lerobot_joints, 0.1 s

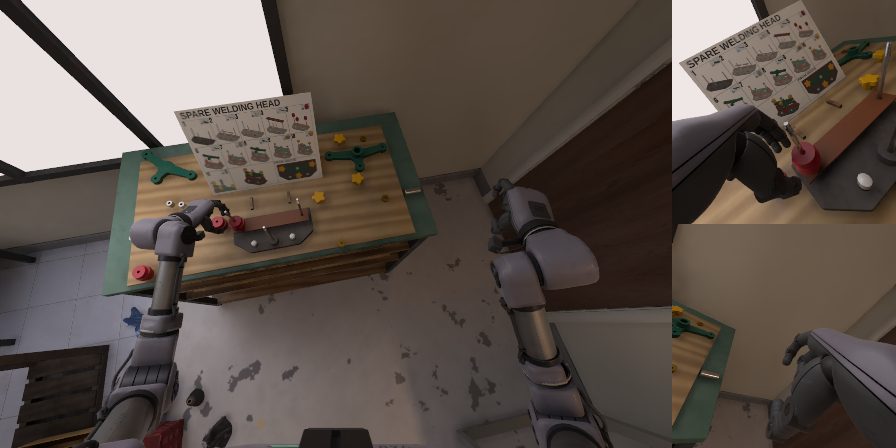R joints -7 34 134 6 -71 34, 469 -380 312, 34 -7 -94, 92 -18 34, 31, tips 15 15 109, 24 78 110, 5 43 74, -11 40 66, -27 38 59. L joints 4 25 98 37 -62 1, 512 362 117, 2 -21 -98, -100 8 -3, 43, tips 15 -17 124, 23 -74 126, 5 -75 126, -12 -42 58, -28 -40 52. Torso joints 606. Base. Head 0 69. Camera 216 0 854, 36 0 -93, 0 -100 0
{"right_j1.pos": -7.1, "right_j2.pos": 33.5, "right_j3.pos": 134.0, "right_j4.pos": 6.2, "right_j5.pos": -71.4, "right_j6.pos": 33.9, "right_grip.pos": 32, "right_thumb_x.pos": 15.2, "right_thumb_y.pos": 14.8, "right_thumb_z.pos": 109.3, "right_index_x.pos": 23.7, "right_index_y.pos": 77.9, "right_index_z.pos": 110.4, "right_middle_x.pos": 5.0, "right_middle_y.pos": 43.4, "right_middle_z.pos": 73.9, "right_ring_x.pos": -11.3, "right_ring_y.pos": 40.4, "right_ring_z.pos": 66.2, "right_little_x.pos": -27.1, "right_little_y.pos": 38.0, "right_little_z.pos": 59.4, "left_j1.pos": 4.0, "left_j2.pos": 25.3, "left_j3.pos": 97.9, "left_j4.pos": 37.3, "left_j5.pos": -62.2, "left_j6.pos": 1.2, "left_grip.pos": 45, "left_thumb_x.pos": 14.9, "left_thumb_y.pos": -16.5, "left_thumb_z.pos": 124.3, "left_index_x.pos": 22.9, "left_index_y.pos": -73.9, "left_index_z.pos": 126.0, "left_middle_x.pos": 5.0, "left_middle_y.pos": -75.4, "left_middle_z.pos": 125.7, "left_ring_x.pos": -11.6, "left_ring_y.pos": -41.7, "left_ring_z.pos": 57.8, "left_little_x.pos": -27.6, "left_little_y.pos": -39.6, "left_little_z.pos": 51.8, "t1.pos": 606.3, "forward.pos": 0.0, "left.pos": 0.0, "turn_left.pos": 0.0, "pan.pos": 0.1, "tilt.pos": 68.6}

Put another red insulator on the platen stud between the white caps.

{"right_j1.pos": -7.1, "right_j2.pos": 33.4, "right_j3.pos": 134.0, "right_j4.pos": 6.0, "right_j5.pos": -71.5, "right_j6.pos": 33.8, "right_grip.pos": 32, "right_thumb_x.pos": 15.2, "right_thumb_y.pos": 15.0, "right_thumb_z.pos": 109.4, "right_index_x.pos": 23.6, "right_index_y.pos": 78.2, "right_index_z.pos": 110.6, "right_middle_x.pos": 5.0, "right_middle_y.pos": 43.7, "right_middle_z.pos": 73.2, "right_ring_x.pos": -11.4, "right_ring_y.pos": 40.3, "right_ring_z.pos": 65.4, "right_little_x.pos": -27.1, "right_little_y.pos": 38.0, "right_little_z.pos": 59.5, "left_j1.pos": -0.3, "left_j2.pos": 37.0, "left_j3.pos": 98.6, "left_j4.pos": 50.4, "left_j5.pos": -58.4, "left_j6.pos": -0.6, "left_grip.pos": 56, "left_thumb_x.pos": 14.9, "left_thumb_y.pos": -12.0, "left_thumb_z.pos": 124.3, "left_index_x.pos": 23.8, "left_index_y.pos": -80.5, "left_index_z.pos": 125.1, "left_middle_x.pos": 5.0, "left_middle_y.pos": -80.7, "left_middle_z.pos": 125.7, "left_ring_x.pos": -11.6, "left_ring_y.pos": -40.9, "left_ring_z.pos": 63.2, "left_little_x.pos": -27.1, "left_little_y.pos": -38.0, "left_little_z.pos": 57.4, "t1.pos": 606.3, "forward.pos": 0.0, "left.pos": 0.0, "turn_left.pos": 0.0, "pan.pos": 0.1, "tilt.pos": 68.6}
